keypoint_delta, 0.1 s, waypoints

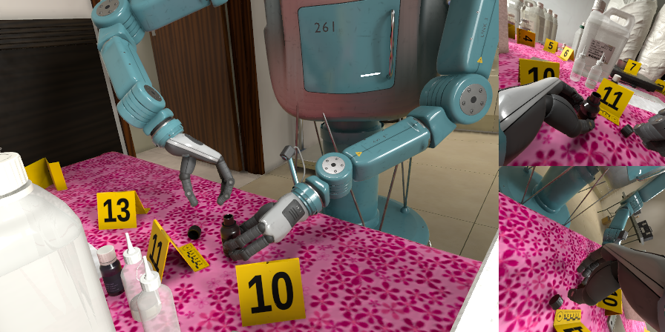R -112 287 593, 0 96 -27, 100 2 8, 38, tips 15 20 124, 21 73 125, 4 73 125. L -59 334 510, -85 50 20, 23 0 97, 27, tips 16 -26 124, 20 -68 125, 4 -68 124. Camera 363, -3 35 93, 100 9 0

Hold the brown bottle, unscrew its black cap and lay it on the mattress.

R498541515492484465492481447t500500500i500500500m500500500 L500500500497499485504499514t503473491i500518494m500510497
